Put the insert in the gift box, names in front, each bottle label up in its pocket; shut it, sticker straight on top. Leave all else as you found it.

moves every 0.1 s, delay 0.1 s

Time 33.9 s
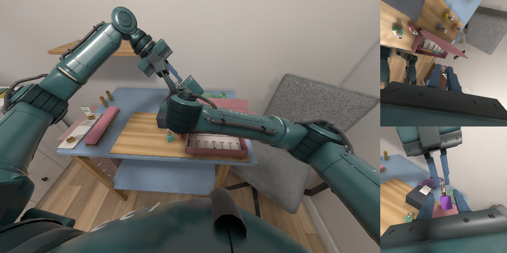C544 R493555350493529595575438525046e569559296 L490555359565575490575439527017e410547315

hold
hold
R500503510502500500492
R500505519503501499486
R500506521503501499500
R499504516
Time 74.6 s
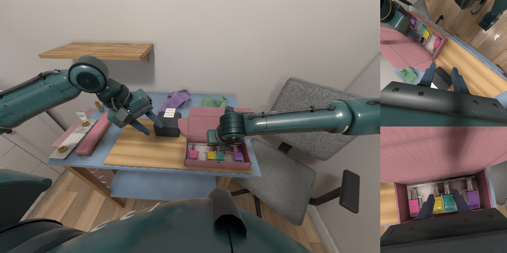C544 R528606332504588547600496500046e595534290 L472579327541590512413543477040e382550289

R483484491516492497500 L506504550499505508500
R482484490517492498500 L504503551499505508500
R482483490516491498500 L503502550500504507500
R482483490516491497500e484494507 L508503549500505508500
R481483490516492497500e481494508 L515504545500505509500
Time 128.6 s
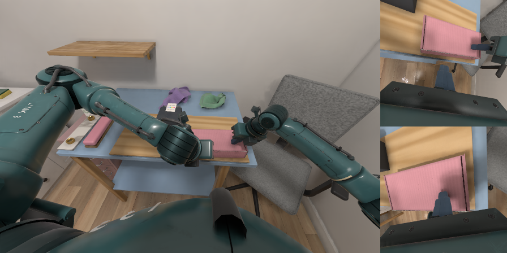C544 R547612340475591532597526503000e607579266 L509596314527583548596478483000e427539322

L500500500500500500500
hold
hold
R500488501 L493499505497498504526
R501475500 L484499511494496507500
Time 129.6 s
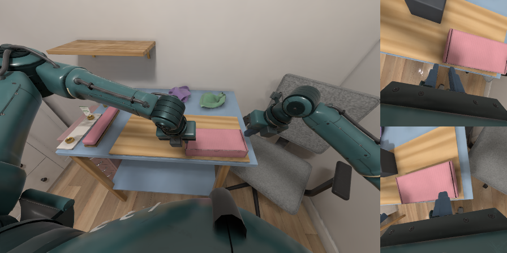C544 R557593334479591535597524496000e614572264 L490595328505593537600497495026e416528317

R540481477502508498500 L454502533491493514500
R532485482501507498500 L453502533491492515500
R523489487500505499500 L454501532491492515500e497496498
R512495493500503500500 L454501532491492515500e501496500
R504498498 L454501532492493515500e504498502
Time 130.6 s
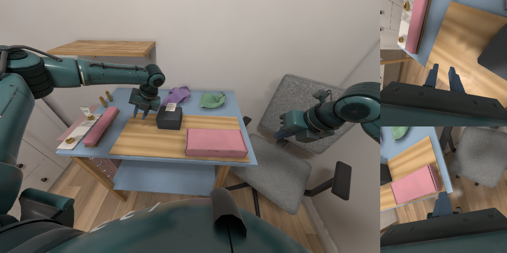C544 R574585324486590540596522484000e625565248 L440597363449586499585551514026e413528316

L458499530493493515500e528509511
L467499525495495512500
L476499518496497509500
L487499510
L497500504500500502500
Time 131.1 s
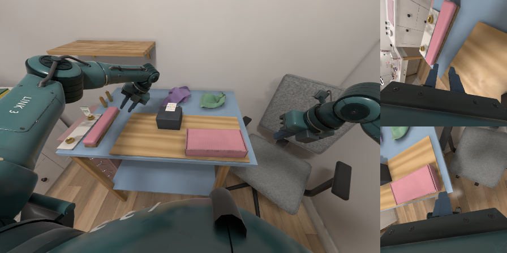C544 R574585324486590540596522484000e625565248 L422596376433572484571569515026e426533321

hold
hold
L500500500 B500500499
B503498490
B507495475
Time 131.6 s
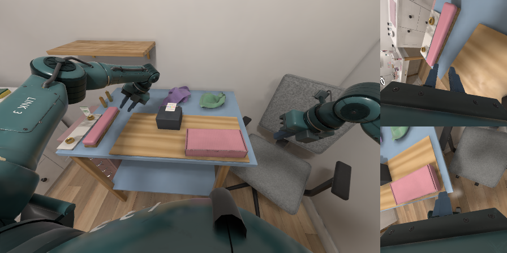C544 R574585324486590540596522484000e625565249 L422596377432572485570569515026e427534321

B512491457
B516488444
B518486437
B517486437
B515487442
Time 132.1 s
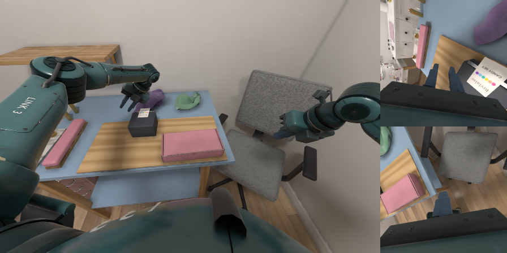C544 R574585324486590540596522484000e625565248 L422596377432572485570569515026e427534321

B513490453
B509493469
B504497486
hold
hold
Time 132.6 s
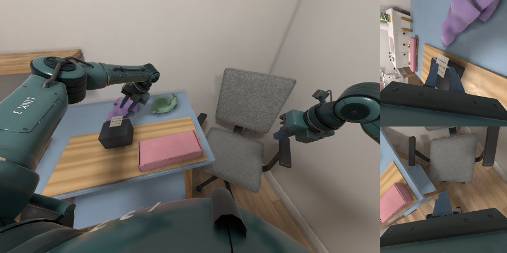C545 R574585324486590540596522484000e625565248 L422596377432572485570570515026e427534321

hold
hold
hold
hold
L496513500
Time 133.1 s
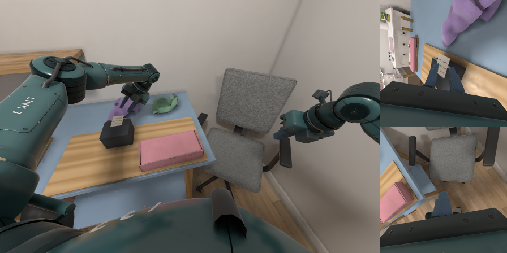C544 R574585324486590540596522484000e625565248 L422596377432572485570569515026e427534321

L491525500500501500497
L487528500
L485522499
L484513497
L484505496501500500489
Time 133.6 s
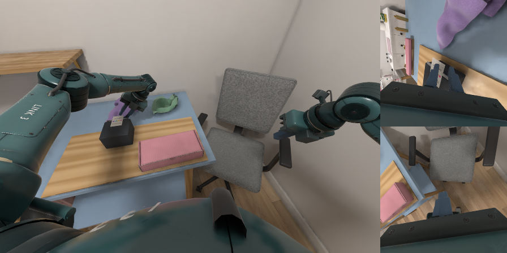C544 R574585324486590540596522484000e625565248 L416608376432572485570570515023e425540321

L490500498
L496497499500500500485
L497497500
hold
L498501499
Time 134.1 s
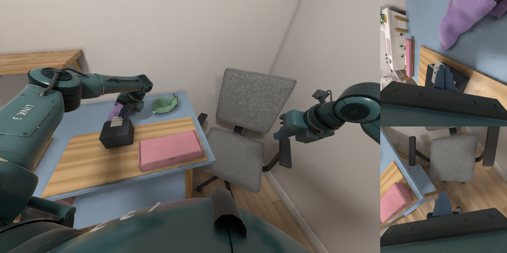C544 R574585324486590540596522484000e625565248 L413607376432572486571569515000e422539320

hold
hold
L498497498
L498494497
L499489496
L502484496499500500500
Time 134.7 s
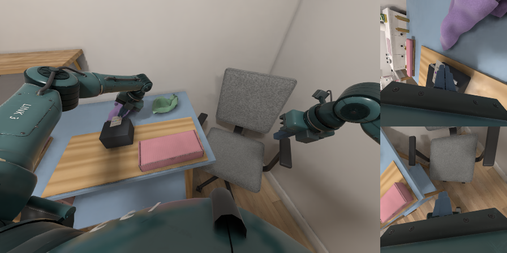C544 R574585324486590540596522484000e625565248 L413606375432572486571569515000e420538319

L503478495497504497500e490481495
L505475492494509493500
L511478488492515488500
L519486485489521485500
L524493484489525484500
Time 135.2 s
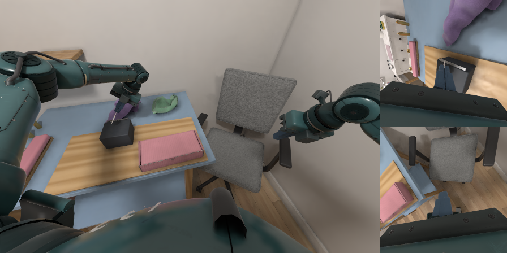C544 R574585324486590540596522484000e625565248 L416595371438578489578562500000e413530316

R499500500500499500500 L526498484489525484500
R491501502501496500500 L525500484489525484500
R481503504502491500500 L525501484491526484500
R472505506504487500500 L525502485493527484500e483499488
R467505507505484500500 L524502485495528485500e484499488
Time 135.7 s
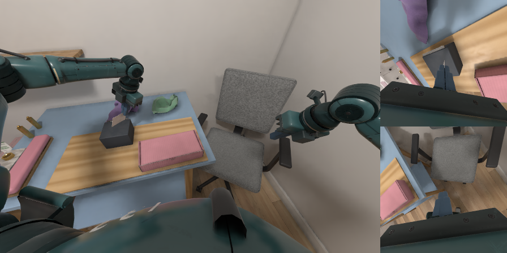C544 R570586324483590540597522491000e624566250 L429593362461592497581533450000e401527309

R465506507504483499500 L524502486496528486500e485500488
R464505508504483499500 L523502486498529486500
R463506508505482500500 L523502486499529486500
R463506507505482500500 L523502486499529487500
R464506507505483500500 L523503486501529488500
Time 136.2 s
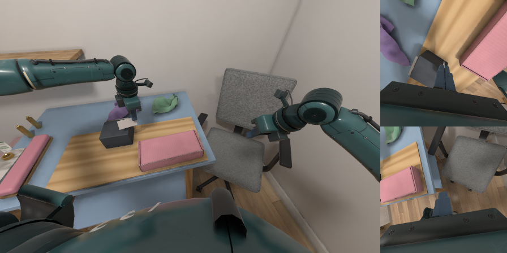C544 R552589329471587541595520524000e617571259 L442594354488599506548511413000e393528302

R464505507505483500500 L523503486503529488500
R464505506504482500500 L523503486505529488500
R463506506504482500500 L523504486508529488500
R464507507505483500500 L523504486509529489500e487506486
R464506507505483500500 L523504486509528489500e491505489
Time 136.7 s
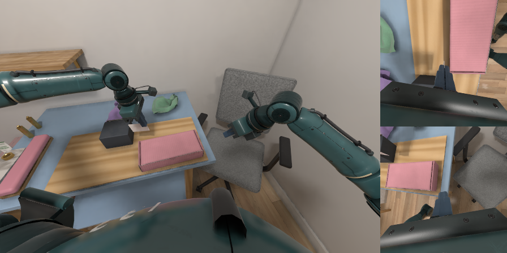C544 R532592332458583536582517555000e607575269 L455595346515598512497513401000e386532296

R464506506505482500500 L523504486511528489500e492505489
R464505506505482500500 L523505486512528490500e492508490
R464505506504483500500 L523504485515527491500
R465506506504483500500 L522505485517526491500
R465506505505482500500 L522505486518525491500
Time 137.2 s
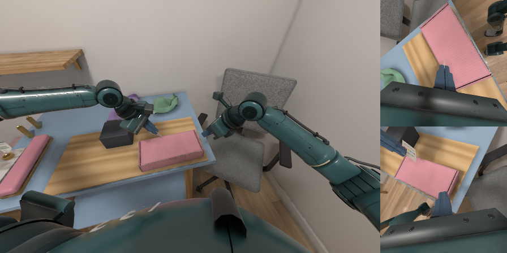C544 R512595336448581528559510580000e596577278 L467598339542589518454538420000e381536290

R465506505505482499500 L522505486519524491500
R466506506505483499500 L522505485519524492500
R467506505504484500500 L521505486518522492500
R474504504503487500500 L517504488515518493500
R481503503503491500500 L512503491511513495500
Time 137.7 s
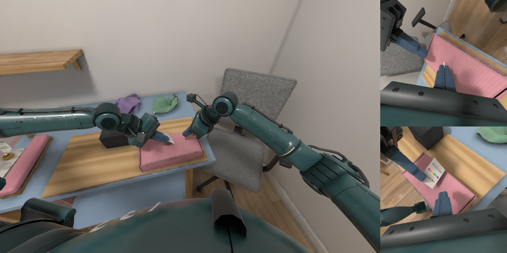C544 R493599339441579517530502595000e582576286 L479600331565573522436568465000e379541286

R491502502502496500500 L506502495506507498500
R497500500
hold
hold
hold
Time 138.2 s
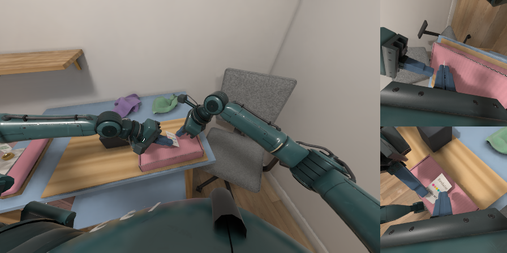C544 R488600340440579514522500598000e577576288 L482601328571567522435574481000e378542286

L498509497500501499500
R499501501 L496519495500502499500
R493503503 L494520496
R486506504 L494515497
R482508505500499500500 L496508499
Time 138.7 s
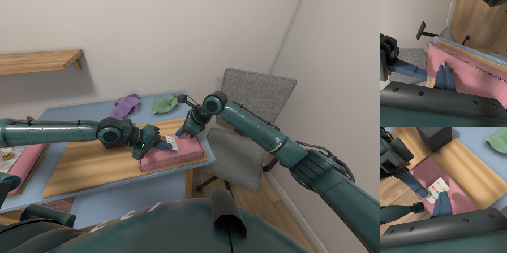C544 R487600341440579514522500597000e576576288 L481607327572567520436574482000e378544285

R481510505
R487512503 L500500500
R495513501
R499508500
hold
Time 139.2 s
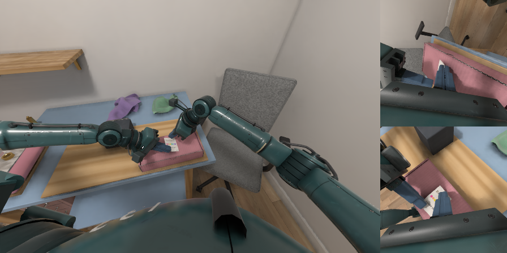C544 R480606343440579513522500598000e569577289 L480609327572567520436574482000e378544285

hold
hold
R501500500
R502502500
R503504500500500501500
R503505500
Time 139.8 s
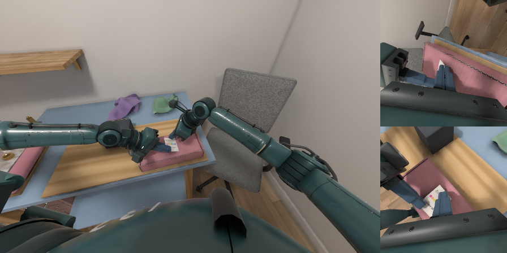C544 R480607343440579513522500598000e569577289 L480609327572567520436574482000e378544285

R503504499
R503505499500501500500
R502506500
R500506500
R499505500
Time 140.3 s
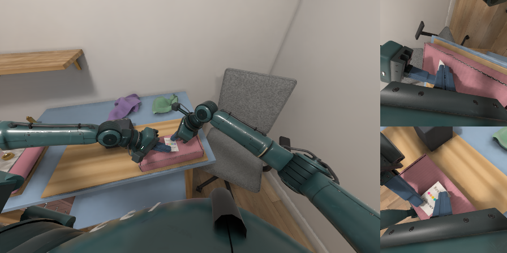C544 R481610343439578514523500597000e571579287 L480609327572567520436574482000e378544285

R499505500
R500506500
R500500500
hold
hold
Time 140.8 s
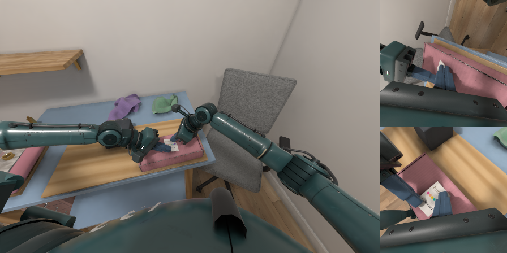C544 R481611343439578514523500597000e570580287 L480609327572567521436574482000e378544285

hold
hold
hold
R500502500500499499500
R500504500 L500500500500500500510
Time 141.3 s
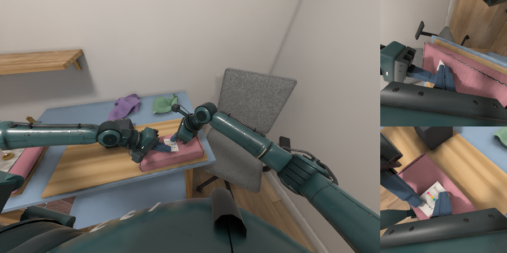C544 R481611342439578514523500597000e570580287 L480609327572567520436574482000e378544285

L500500500500500500508
hold
hold
hold
hold
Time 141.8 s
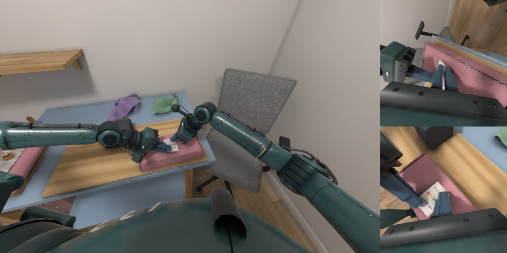C544 R481611343440579514522500598000e570580287 L480609327571567521436574482006e378544285

hold
hold
hold
R500500500
R500495500
R500491500
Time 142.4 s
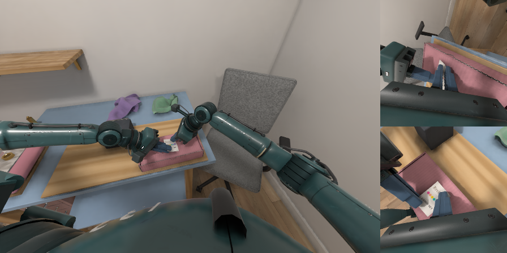C544 R481611342440579513522500598000e570579287 L480609327572567520436574482006e378544285

R498490499
R488494496
R479497495
R484504496
R495510499
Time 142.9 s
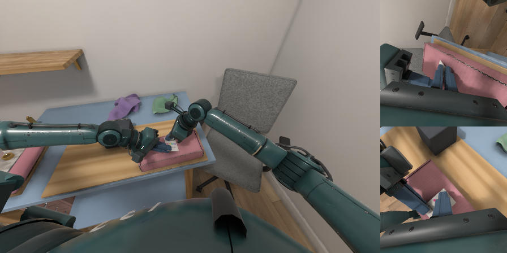C544 R475607341440579513521500598000e567578289 L480609327572567521436574482006e378544285

R500512500
R500510499
hold
R500505500 L499500500
L495497500
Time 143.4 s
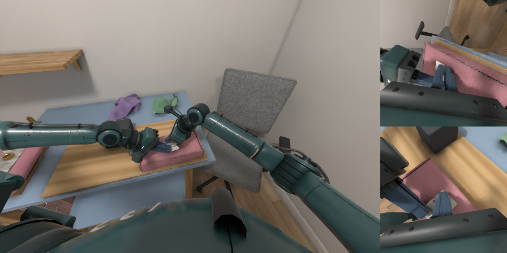C544 R475611341440579514522500598000e566580288 L480609327572567521436574482006e378544285

L491492498
L488489496
L486487495
L485485496
R500504500 L484483494500500500504
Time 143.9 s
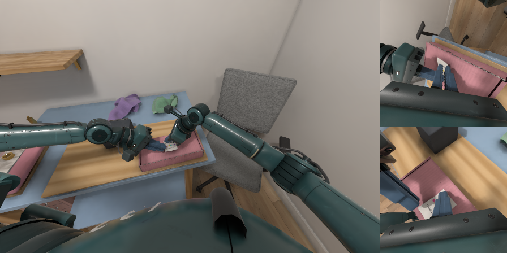C544 R475611341439578514522500598000e566580288 L474604325572567521436574482006e374542279

R500498500 L480480488
R501492498 L475479480
R503491488 L473480473
R506497480 L474483469
R505507485 L475484469499500500500
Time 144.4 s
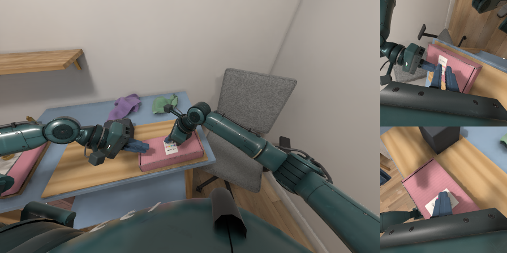C544 R476608337440579513522500598000e567579288 L462593315571567521436575482010e368540258

R501512494 L476486471e502502445
R500510499 L481489477e504505455
R500504500 L487492484
R500498500 L493496492
R501492498
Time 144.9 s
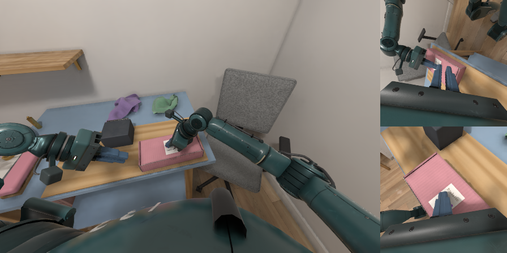C544 R476611335440579514522500598000e570582286 L452587303572567521436575482010e369541232

R503491488
R506497480
R504507485
R501513495
R499510499
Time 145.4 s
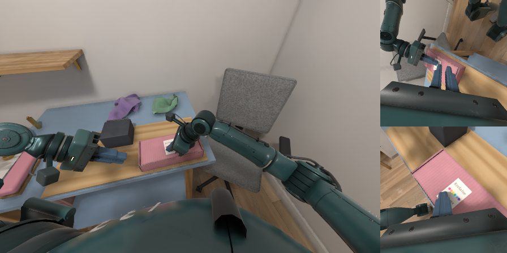C544 R478611329440579513522500598000e573583284 L451587302572567521436574481010e369541230

R500504499
R500498500
R502492500
R511491503
R521497505
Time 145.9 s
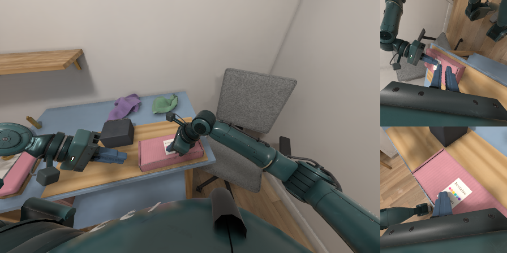C544 R479609329440579513522500598000e574583284 L451587302572567520436574481010e369541230

R516507505
R505512502
R500509500
R500504500
R500498500
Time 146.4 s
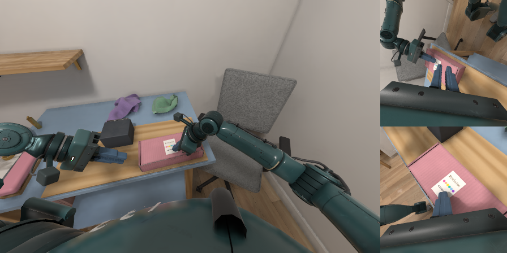C544 R484611330440579514522500598000e578584282 L451587302572567521436574481010e369541230

R500492502
R496491512
R494497520
R496507516
R499512506
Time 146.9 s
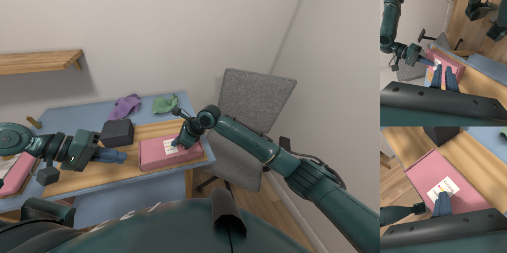C544 R483609336440579513522500598000e575581285 L451587302572567521436574481010e369541230

R500509500
R500504499
R500498499
R500492499
R500491500
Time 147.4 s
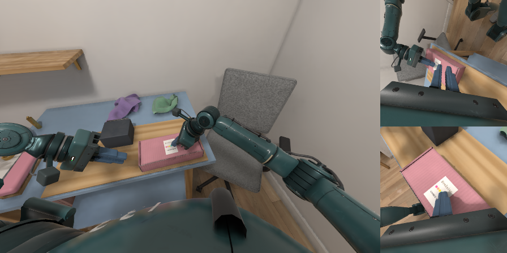C544 R483610336440579513522500598000e574582285 L451587302572567521436574481010e369541230

R500496500
hold
hold
R501487500 L500500500500500500540
R504474498500500500540e506487507 L500500500500500500540
R516469492500500500540 L500500500500500500540
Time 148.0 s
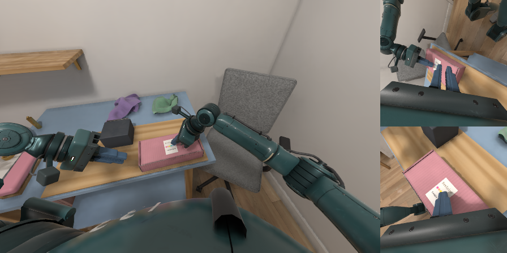C544 R483607336440579513522500598000e574580286 L451587302572567521436574481015e369541230

R530472484500500500540 L500500500500500500540
R540476479500500500540 L500500500500500500537
R544481477499500500540
R544484476499500500539
R542486477
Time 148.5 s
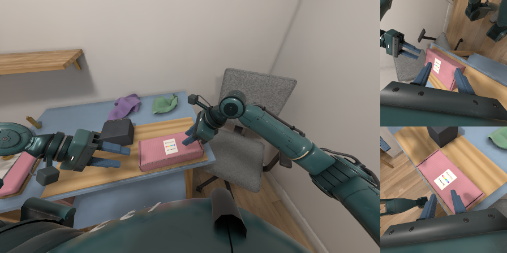C544 R499592327440579514522500598040e590576282 L451586302572567520436574481060e369541230

R534488481
R525492487
R513496493
hold
hold
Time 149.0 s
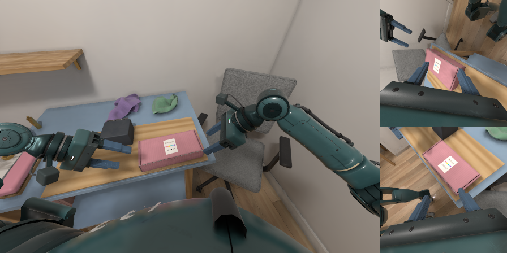C544 R515586319440579514522500598070e604574273 L451586302572567520436574481070e369541230

hold
hold
hold
hold
hold
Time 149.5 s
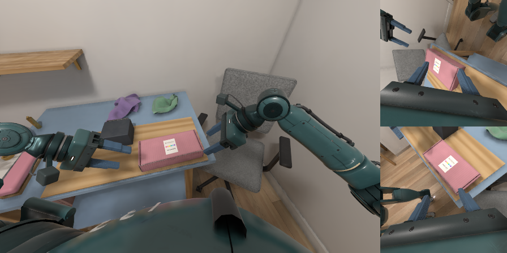C544 R515587319440579513522500598070e604574273 L451587302572567520436574481070e369541230

hold
hold
hold
hold
hold
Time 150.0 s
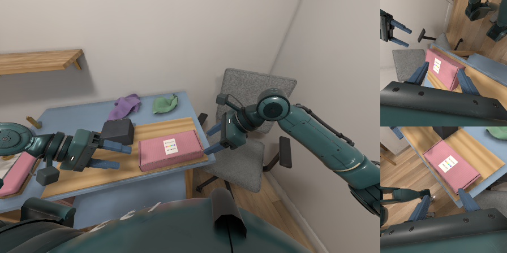C544 R515587319440579513522500598070e604574273 L451587302572567520436574481070e369541230

done
